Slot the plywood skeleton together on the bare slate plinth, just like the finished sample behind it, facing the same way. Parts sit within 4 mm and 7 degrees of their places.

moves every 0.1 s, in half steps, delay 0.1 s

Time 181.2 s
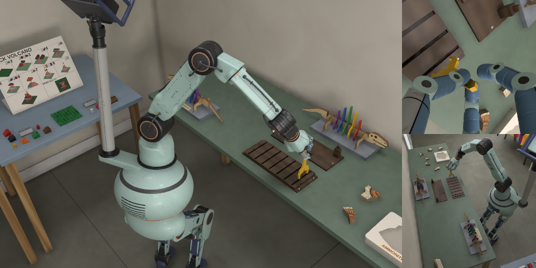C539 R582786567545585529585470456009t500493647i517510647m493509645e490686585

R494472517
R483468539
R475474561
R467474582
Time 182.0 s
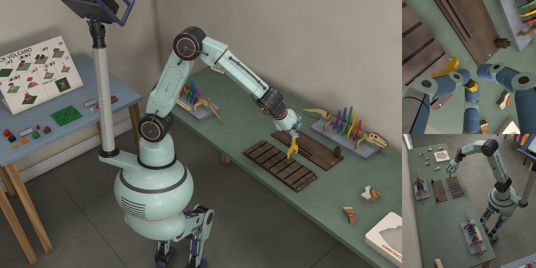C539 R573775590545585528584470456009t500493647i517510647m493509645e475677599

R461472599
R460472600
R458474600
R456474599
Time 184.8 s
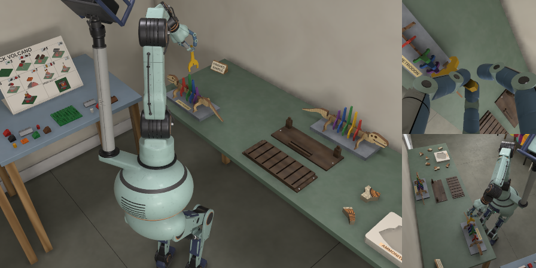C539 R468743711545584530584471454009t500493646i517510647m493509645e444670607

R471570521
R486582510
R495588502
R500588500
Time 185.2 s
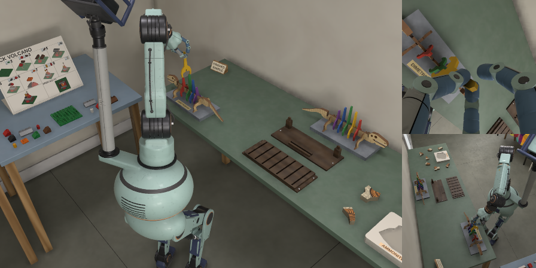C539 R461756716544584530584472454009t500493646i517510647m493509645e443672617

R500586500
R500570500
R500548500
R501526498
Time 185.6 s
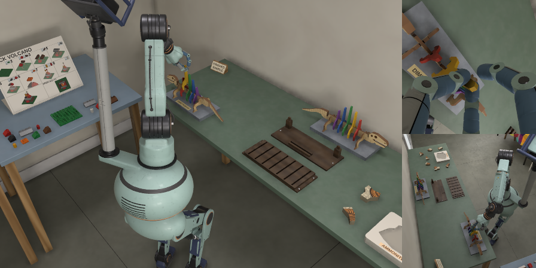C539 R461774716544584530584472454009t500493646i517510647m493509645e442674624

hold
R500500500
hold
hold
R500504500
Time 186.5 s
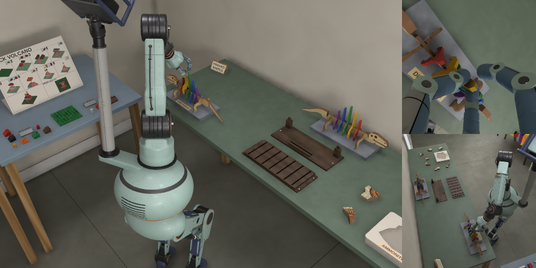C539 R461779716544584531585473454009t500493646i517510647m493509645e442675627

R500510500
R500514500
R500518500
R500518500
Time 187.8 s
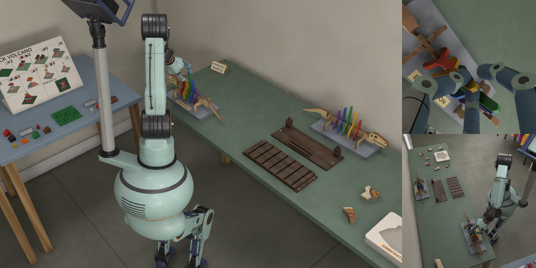C539 R461787716544584531585473454009t500494646i517510647m493509645e442677631

Ri501501500m499501500
Rt500498499i503502500m497502500
Rt500496499i505503500m495503500
Rt500490500i502501500m492501501
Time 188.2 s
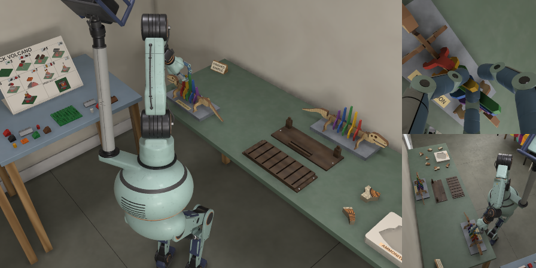C539 R461787716544584531585473454012t500491646i518510647m492510645e442677631

Ri498498500m494499501
Rt500495501i495497500
R500496500m499498501
R500482500m499499501
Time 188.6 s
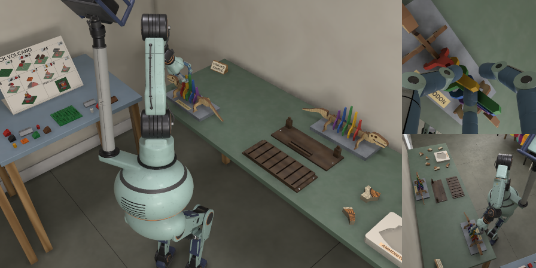C539 R461787716544584531585473454022t500482646i518510647m485510646e442677631

R500464500
R499442497
R496426494
R482426485
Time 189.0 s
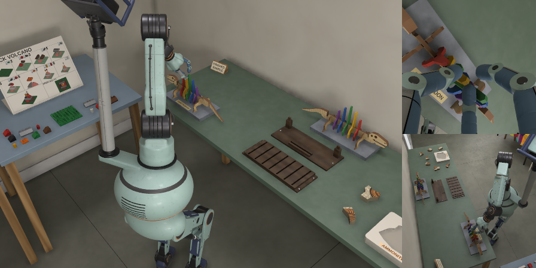C539 R461779716544584531585473454020t500482647i515509647m484509647e442675627

R467432473
R456444462
R452456458
R458468465
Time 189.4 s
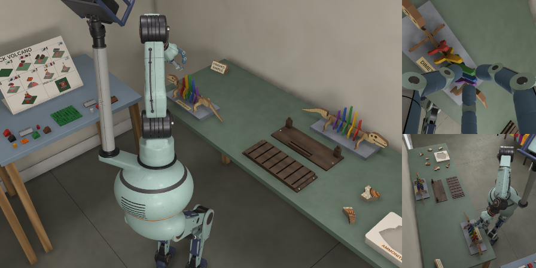C539 R454765711544584531585473454020t500482647i515509647m484509647e443672615

R469480475
R483490487
hold
hold
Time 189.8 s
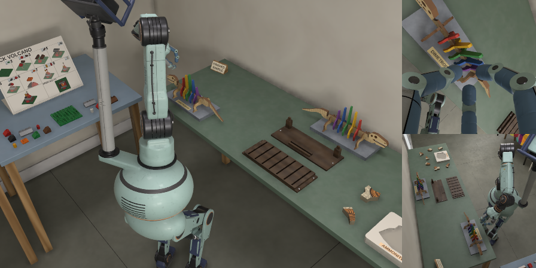C539 R447760705544584531585473454020t500482647i515509647m484509647e443671610

hold
hold
hold
hold
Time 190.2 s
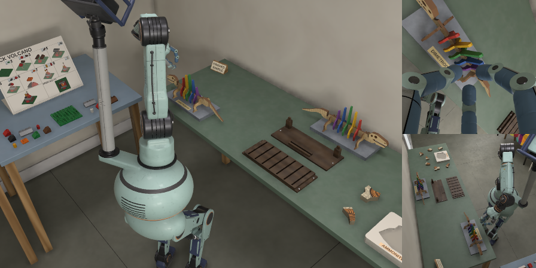C539 R447760705544584531585473454020t500482647i515509647m484509647e443671610

hold
hold
hold
hold
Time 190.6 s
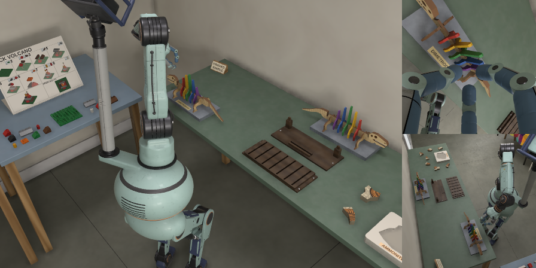C539 R447760705544584531585473454020t500482647i515509647m484509647e443671610

done
